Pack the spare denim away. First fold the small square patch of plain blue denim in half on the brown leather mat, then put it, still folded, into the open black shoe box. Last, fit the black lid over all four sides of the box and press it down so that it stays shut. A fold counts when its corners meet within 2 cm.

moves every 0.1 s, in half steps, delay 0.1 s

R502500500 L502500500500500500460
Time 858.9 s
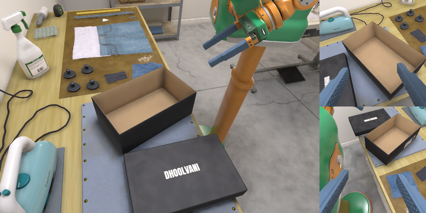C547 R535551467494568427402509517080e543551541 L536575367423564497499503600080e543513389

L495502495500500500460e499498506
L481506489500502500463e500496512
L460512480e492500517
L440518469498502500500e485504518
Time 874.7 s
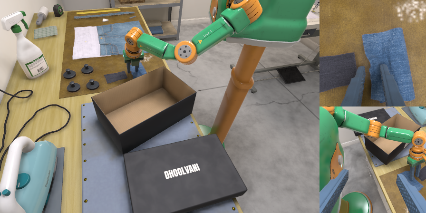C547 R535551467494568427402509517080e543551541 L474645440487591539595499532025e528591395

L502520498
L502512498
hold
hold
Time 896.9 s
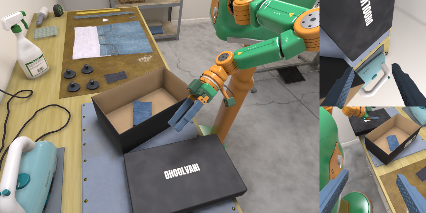C547 R535551467494568427402509517080e543551541 L515613333435549443515434426062e590549355

L543530510467522501500e481514491
L540522514468522499500e458508484
L536514519467522501500e440516479
L533508521465522501500e422532481
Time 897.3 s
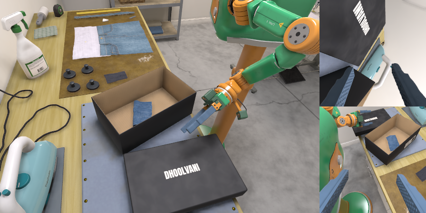C547 R535551467494568427402509517080e543551541 L525619336424533444505417444062e583553352

L531504523465520501500
L527502522471516502500
L523500520477514503500
L520500519479512503500
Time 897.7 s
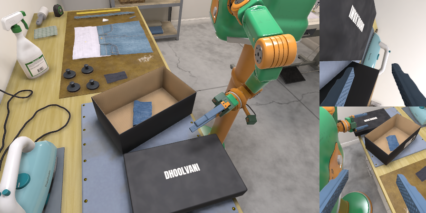C547 R535551467494568427402509517080e543551541 L532620340416520449501408462062e568563351

L518500519482510501500e493536507
L514502516488508502500e516520502
L514500514488506500500e524512501
L514500514490506501500e524508501
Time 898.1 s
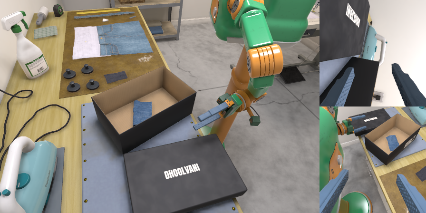C547 R535551467494568427402509517080e543551541 L534621343413514452500404471062e568568352

L514500512490506501500e522510503
L514502512490506501500e524510503
L514502512490508501500e524508503
L527508522482512501500e539522510
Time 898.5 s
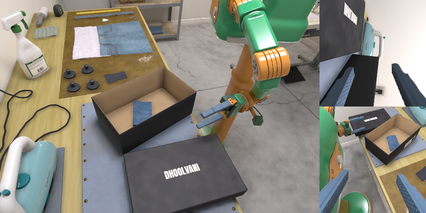C547 R535551467494568427402509517080e543551541 L538621346411510456500402479062e574571352

L542516534473516502500e558536520
L555540538477516503500e574552537
L562568535484512502500e579564556
L551578524488508500500e565568566
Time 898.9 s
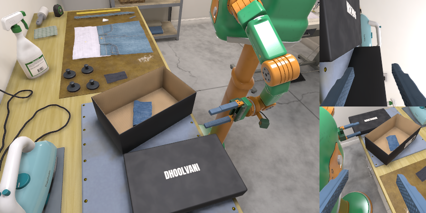C547 R535551467494568427402509517080e543551541 L547627352407501464501400495062e585578357

L535576513492504499500e539564566
L515550506496502497500e516542545
L504520503
hold
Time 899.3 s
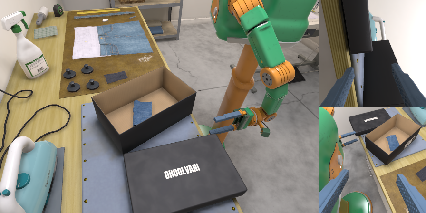C547 R535551467494568427402509517080e543551541 L553639354406498467502400500062e595592370

hold
hold
hold
L500502500
L498502498
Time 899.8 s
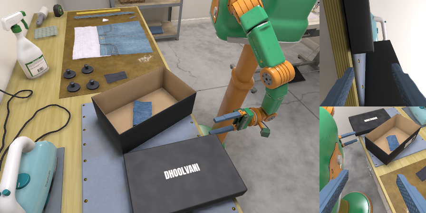C547 R535551467494568427402509517080e543551541 L553640354406500466500400500062e595592370

hold
hold
hold
L499506490500500500490
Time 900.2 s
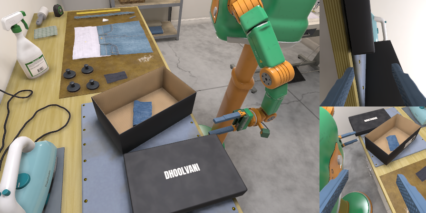C547 R535551467494568427402509517080e543551541 L553640354406500466500400500062e594592370

L497512477
L494512471
L492510469
L494506471
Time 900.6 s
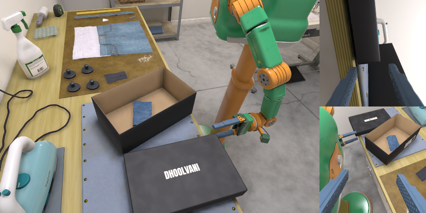C547 R535551467494568427402509517080e543551541 L552642349406499467501400500052e594594372

L495502475
L498500486
hold
hold
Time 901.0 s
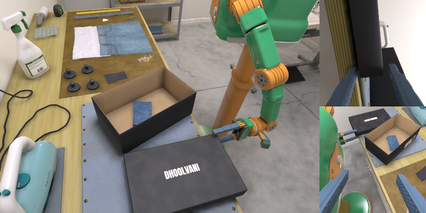C547 R535551467494568427402509517080e543551541 L551642344406500466500400500052e592595372

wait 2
L500500500500500500460
L500500500500500500460
L500500500498500500460
L502500502498500500490
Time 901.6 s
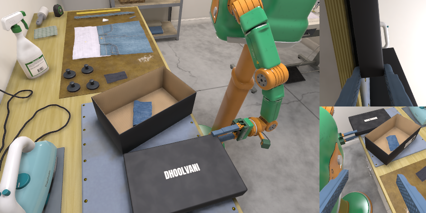C547 R535551467494568427402509517080e543551541 L551642344406500466500400500035e592595372

L502500502500500500490
L500500502500500500490
hold
hold
hold
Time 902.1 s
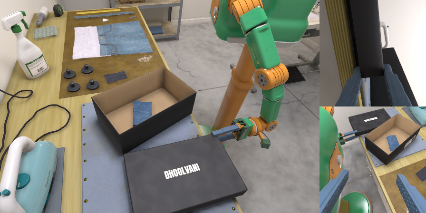C547 R535551467494568427402509517080e543551541 L551643344406500466500400500035e592595372

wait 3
R502496502 L502494500
R502484502e502484500 L502482500e500484500
R500468500e502466502 L500466502e499470504
R500454500e500454500 L500454502e500454500
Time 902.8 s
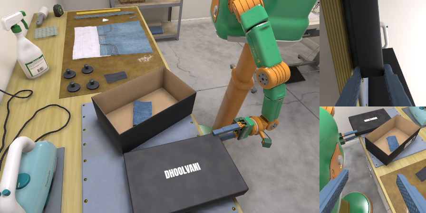C547 R535549467494568427402509517080e543550541 L551640344406500466500400500035e592593371

R502446502e497450495 L500446502e502444488
R502452502e496454497 L500448502e499450490
R500458502e500458500 L500454502e498458500
R500460502e502458500 L500456502e499460504
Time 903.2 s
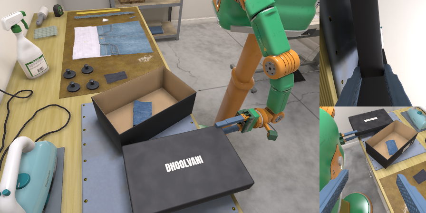C547 R535538467494568427402509517080e542539540 L551629344406500466500400500035e592582370

R502464502e504462503 L500464502e500468512
R502480502e505476505 L502478502e500484516
L502492502
hold
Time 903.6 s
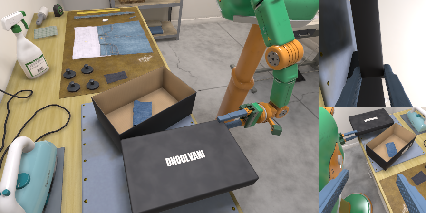C547 R535532467494568427402509517080e543532541 L551623345406500466500400500035e592575372

L500500500
hold
hold
L500482500500498502500
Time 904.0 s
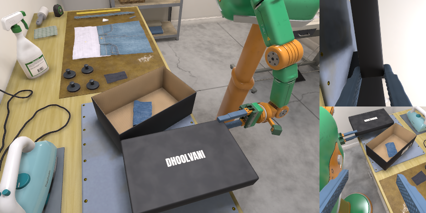C547 R535532467494568427402509517080e543532541 L551623344406500466500400500035e592575372

L496462497500494502500
L492436497502492500500
L488418502502490500500
L473420522502488502500
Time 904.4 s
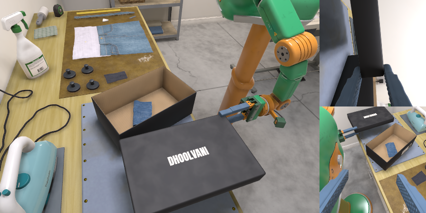C547 R535532467494568427402509517080e543532541 L550611344409502460498400498035e590561360

L459434545501488504500
L448458563501490504500
L445482575501490504500
L444494581501492504500
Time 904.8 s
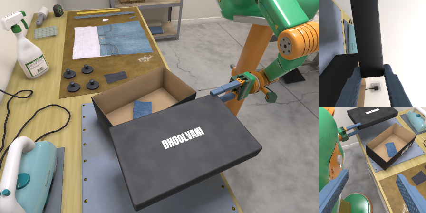C547 R535532467494568427402509517080e543532541 L539602356413502450499400496035e587558357

L446498583502492502500e521552535
L445500585502492502500e529560551
L448502581502494502500e527564563
L452502578502494500500
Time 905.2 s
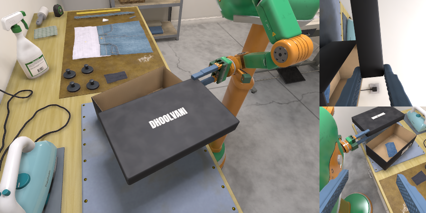C547 R535532467494568427402509517080e543532541 L529602371417502444501400495035e591568364

L455502574502494500500
L457502573502496500500
L458504571502496500500
L460504571502496502500
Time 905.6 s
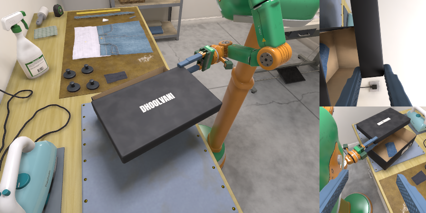C547 R535532467494568427402509517080e543532541 L519602386421503439501400493035e591581379

L459502573502496502500
L459502573502494500500
L461502571502494500500
L469502558502498500500
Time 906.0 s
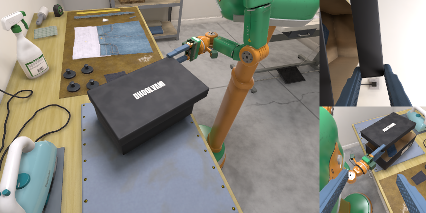C547 R535532467494568427402509517080e543532541 L511603401425504434502400492035e585590397

L478500539502500500500
L489500521
hold
hold
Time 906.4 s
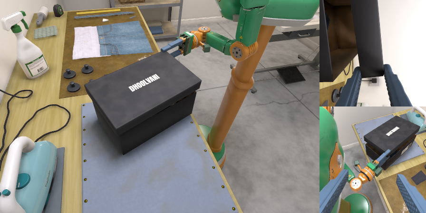C547 R535532467494568427402509517080e543532541 L507603408425505434501400491035e580592407

hold
hold
hold
L501510496498498500500
L501520492
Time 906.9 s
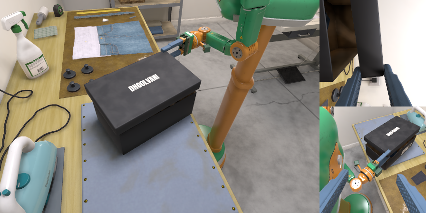C547 R535532467494568427402509517080e543532541 L507603408425505434501400491035e580592407

L501520492
L501518494
L500518498
L502516500
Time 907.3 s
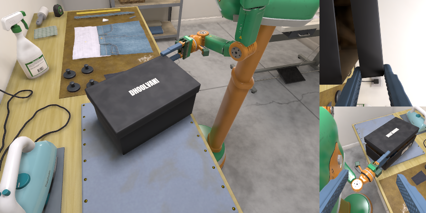C547 R535532467494568427402509517080e543532541 L506607407426504433501400492035e579592407

L503510505
L503506507
L503502510
L505500511
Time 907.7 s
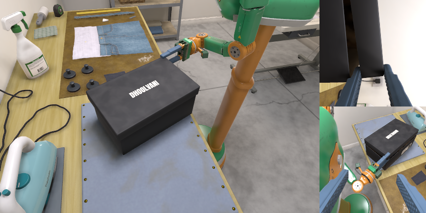C547 R535532467494568427402509517080e543532541 L506610409426505433501400492035e578592409

L505500511
L505500511
L503500510
L503500510
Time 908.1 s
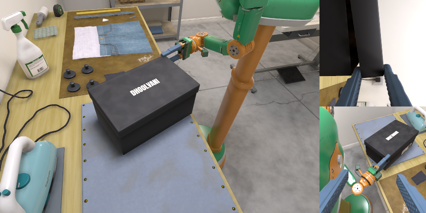C547 R535532467494568427402509517080e543532541 L507610411426505433501400492035e578592411

L503500508500500498500
L501498506501500494500
L500498502501502492500
L498498498501502492500
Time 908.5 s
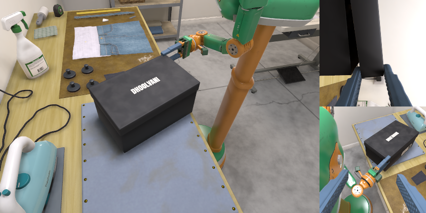C547 R535532467494568427402509517080e543532541 L507610413426507433498400492035e578592412

L499496496501500490500
L499496496499500490500
L499496496499500492500
L501496496499500494500
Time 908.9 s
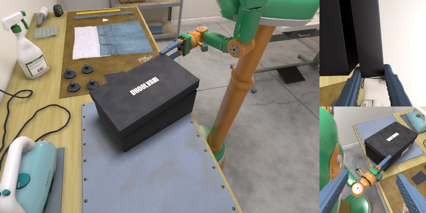C547 R535532467494568427402509517080e543532541 L506609413427513433490401491035e579592412

L502498498499500496500
hold
L500500498500500500500
hold
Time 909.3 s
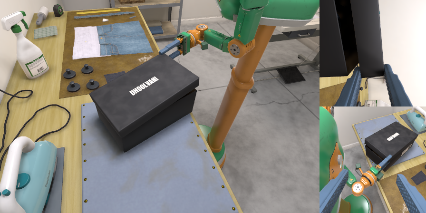C547 R535532467494568427402509517080e543532541 L506609413427515433488401491035e579592412

L503500496500500500510
L503498496500500500507
hold
L502500498
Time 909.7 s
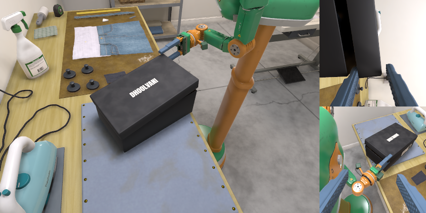C547 R535532467494568427402509517080e543532541 L506609413427516433487401491042e579592412

L504500501
L509498505
L517498510
L520498513
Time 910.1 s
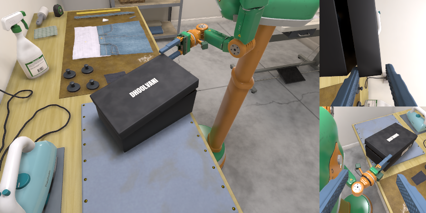C547 R535532467494568427402509517080e543532541 L506608413427515433487401491042e579591412

L520496515
L520496515
L520496515
L513496508
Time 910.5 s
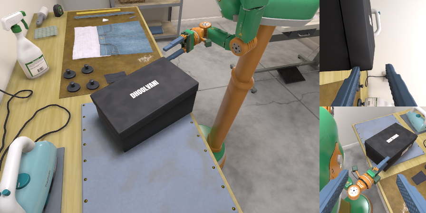C547 R535532467494568427402509517080e543532541 L510608417427515433487401491042e581591414

hold
hold
hold
L502500498
L502498498502500500460
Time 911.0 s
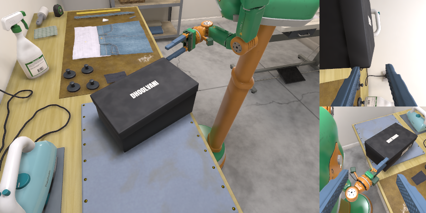C547 R535532467494568427402509517080e543532541 L512607418427515433487401491042e582590415

L502486498504494499460e493502503
L499472492509488493467e489502508
L486472470510490483500e495500503
L472478443510492475500
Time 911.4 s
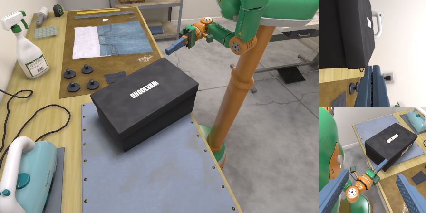C547 R535532467494568427402509517080e543532541 L512604418430520431485402487000e581591416

L461486420509494467500
L457492407507498465500
L459496407507500465500
L466496414507500465500
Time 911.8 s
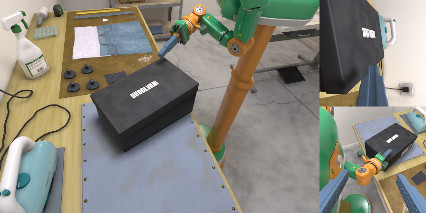C547 R535532467494568427402509517080e543532541 L502601400441542431461410479000e576592413

L476500430511504467500e452504483
L484502445516510472500e458502480
L490504456520516475500e468500495
L497506465522518477500e471498502
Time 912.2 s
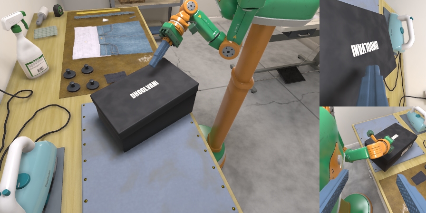C547 R535532467494568427402509517080e543532541 L497601388450559437442423473000e568592410

L504508474523518477500e468498499
L507508477523518477500e459494502
L507508479523518477500e454494493
L507508481523518479500e452492485
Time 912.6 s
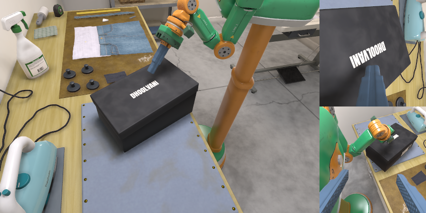C547 R535532467494568427402509517080e543532541 L497603381455579459424442471000e559591410

L508506483519516482500e453488503
L508504487514512486500e453480534
L505502495507506493500e467484534
hold
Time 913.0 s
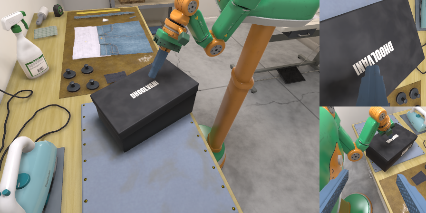C547 R535532467494568427402509517080e543532541 L498605378461589475415455473000e549588413

L504500501
L504500501500498500500
L502500498
hold
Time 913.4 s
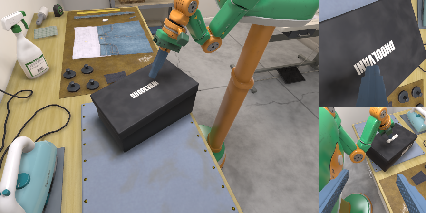C547 R535532467494568427402509517080e543532541 L499605378462589475415455473000e549588414

L502502498
L502514498
L502526498
L502532498
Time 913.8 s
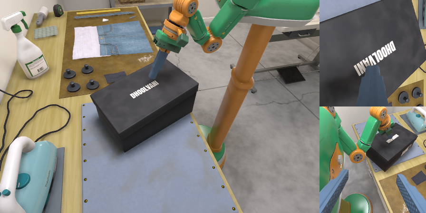C547 R535532467494568427402509517080e543532541 L498606378462589475415456472000e550588414

L504530499
L502526498e523508493
L502520498e520506487
L502518498
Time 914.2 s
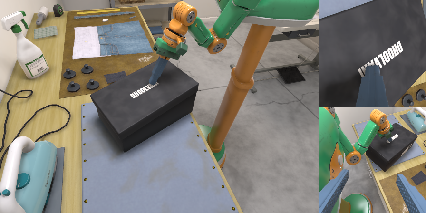C547 R535532467494568427402509517080e543532541 L499611378461589475415455473000e555590414

hold
hold
hold
L502510498
